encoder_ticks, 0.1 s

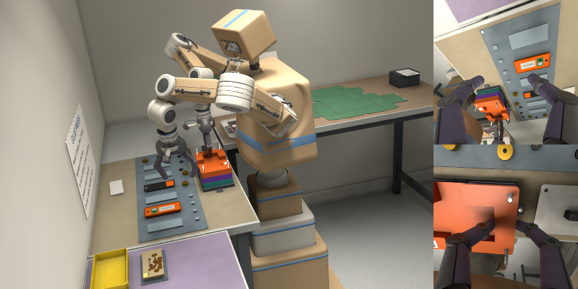R joints 129 4 -104 133 -55 17 -51, 233 -76 74, 0 5 -100, 2 -100 -5, 24, tips 0 -21 146, 0 20 146. L joints 143 44 -126 103 -74 45 -47, 372 296 181, -6 -25 -97, 97 -23 0, 68, tips 0 43 146, 0 -42 147. Torso joints 395. Base. Camera 384 1597 810, -10 -92 -39, -98 16 -12
3513,2095,865,3558,1421,2239,1471,24,0,-21,146,0,20,146,3679,2549,619,3219,1211,2554,1516,68,0,43,146,0,-42,147,395,0,0,2048

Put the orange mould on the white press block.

3507,2105,862,3569,1425,2220,1471,10,0,7,132,0,-17,127,3679,2549,620,3220,1211,2554,1517,68,0,43,146,0,-43,147,395,0,0,2048
